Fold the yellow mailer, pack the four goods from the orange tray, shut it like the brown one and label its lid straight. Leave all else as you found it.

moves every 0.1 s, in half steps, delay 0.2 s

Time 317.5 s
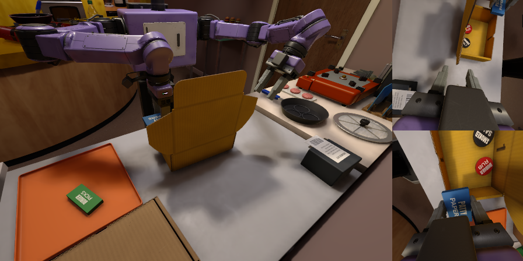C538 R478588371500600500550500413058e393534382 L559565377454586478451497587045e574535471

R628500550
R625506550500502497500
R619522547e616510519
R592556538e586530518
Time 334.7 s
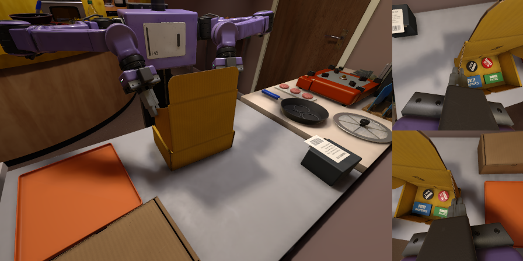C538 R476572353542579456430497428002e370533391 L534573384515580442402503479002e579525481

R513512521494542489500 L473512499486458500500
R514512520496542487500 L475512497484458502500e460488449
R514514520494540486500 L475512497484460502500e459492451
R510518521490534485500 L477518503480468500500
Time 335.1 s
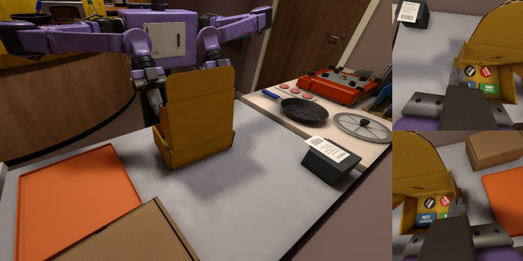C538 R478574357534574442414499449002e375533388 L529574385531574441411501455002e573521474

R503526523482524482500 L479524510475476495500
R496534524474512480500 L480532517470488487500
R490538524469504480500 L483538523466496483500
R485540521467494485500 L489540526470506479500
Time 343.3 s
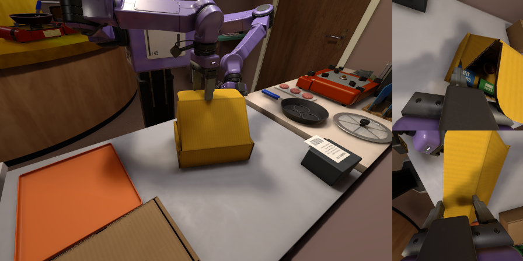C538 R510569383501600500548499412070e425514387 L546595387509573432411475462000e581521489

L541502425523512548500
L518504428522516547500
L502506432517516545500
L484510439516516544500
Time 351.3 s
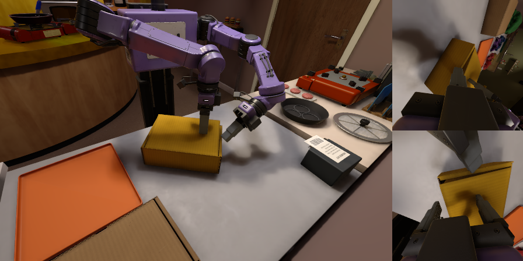C538 R512596372500600492488492401085e432520387 L529598358431562462446422470000e564547461

R500514497532500496500
hold
hold
hold
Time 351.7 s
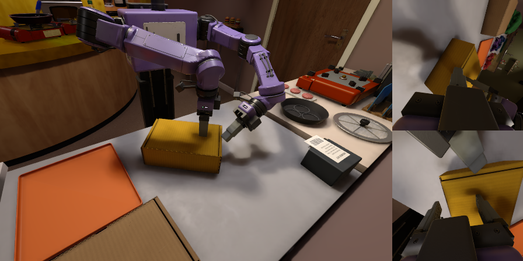C538 R512597373502600509488509401085e432525386 L529598358431562462446422470000e564547460

hold
R500494497 L497514500
R496476496 L503500500503500494500
R480450492500500500500e475474497 L521478493500492494500
R460432489496502501496e455462495 L541456487496480496500
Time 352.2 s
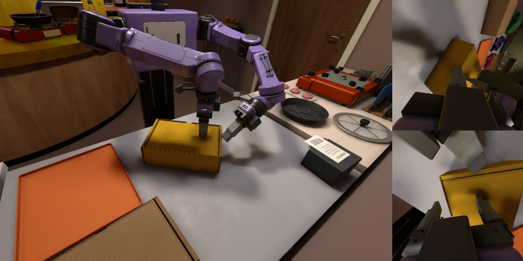C538 R512597373502599513489513402085e432526386 L529598358431562462446422470000e564547460

R432440486493502501500e431460491 L558442490490468499500
R411458485493500501485e412466489 L565450500487460501500
R394480479493500501500e398478489 L571468508484456504500
R388492477493500501486e392490492 L572484515484454504530
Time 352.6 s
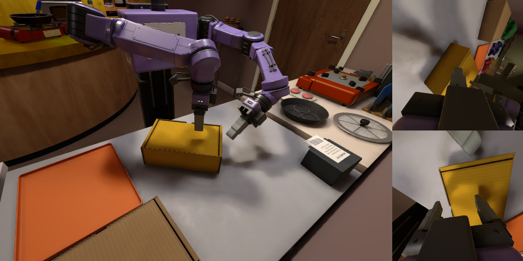C538 R507588371502599512488512401081e425521385 L534593356436563456447422466000e567543464

R387500475493500501500 L574494522484454504500
R385502477493500501486 L572500526484456504500
R387502478493500501500 L574500528484456504500
R387500478492500503487 L574502528484456504500
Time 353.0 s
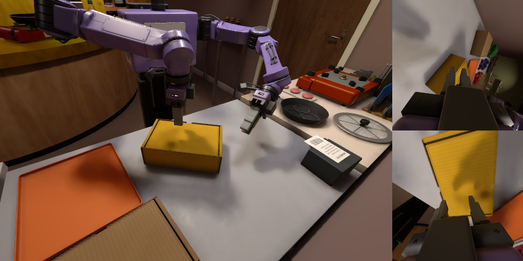C538 R489585367502600507488507401052e408518384 L546589359449557435458418461029e577540476

R390500478e403510519 L572504526484454504500
R395502478494500503494e408516522 L572504526484454504500
R412502481494500503500e427518520 L569504526484454504500
R435502486 L571502528484454504500
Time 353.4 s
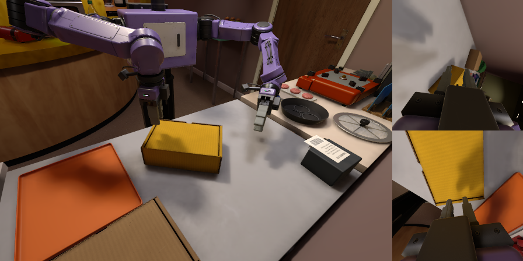C538 R470585363501600503487503401025e390517386 L558589363467549419471414459030e583537488

R463500492 L572502526484454504500
R484500496499500501500 L577502528484454504500
L577504528484454504500
L577504528484454504500e490466493
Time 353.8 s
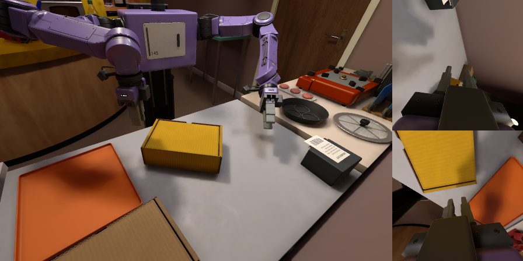C538 R458585360501600500487500401019e379520389 L570589368489541409484409461030e583527492

L575502526484452504500e491476492
L572502526484454504500
L574506522484452504500
L574512517484454504500
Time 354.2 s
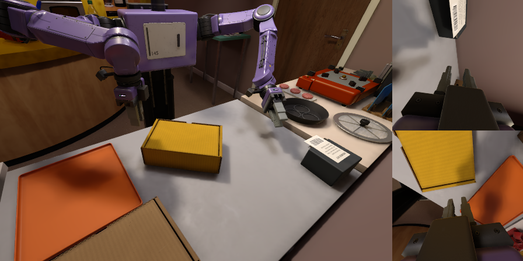C538 R458585360500600500487500401019e379520389 L583590373512532406496406467030e582521491

L571522502486454503500
L564530490487456504500
L549534476490468501500
L535532470493480501500
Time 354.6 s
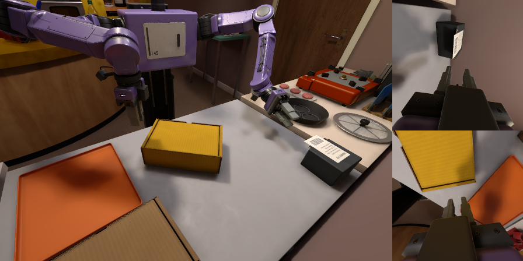C538 R458585360500600500487500401019e379520389 L595591376537525410506403476030e581522488

L518524476
hold
hold
R499500501
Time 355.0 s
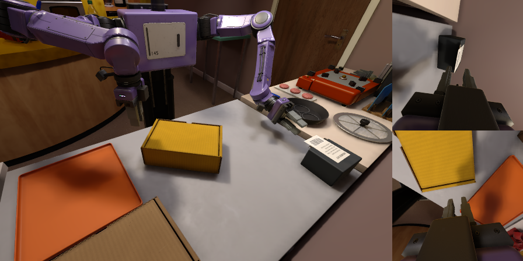C538 R457585360500600500487500401019e379520389 L602597372550521416510402482030e578528480

hold
hold
L506500494
L510502487
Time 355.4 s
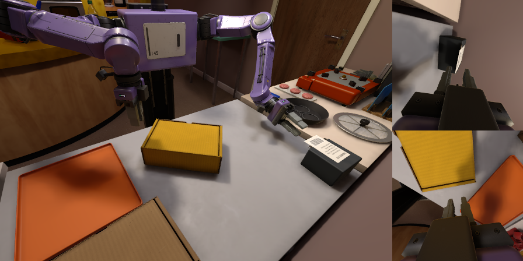C538 R457585360500600500487500401019e379520389 L602597372550521416510402482030e578528479

L515506476
L520508466
L522508460
L524510462
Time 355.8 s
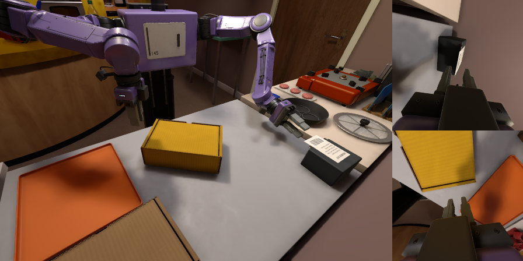C538 R457585360500600500487500401019e379520389 L604598369550521416510402482030e578529478

L518506470
L514504480
L507502487
L504502493
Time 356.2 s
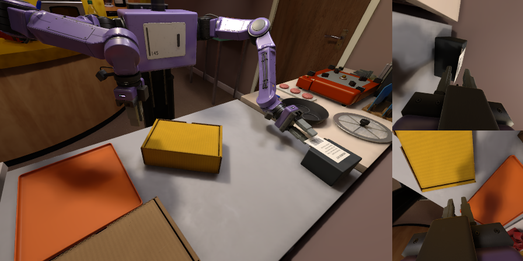C538 R457585360500600500487500401019e379520389 L608599363550521416510402482030e575533474

hold
L501500499
hold
L500500500500500500470
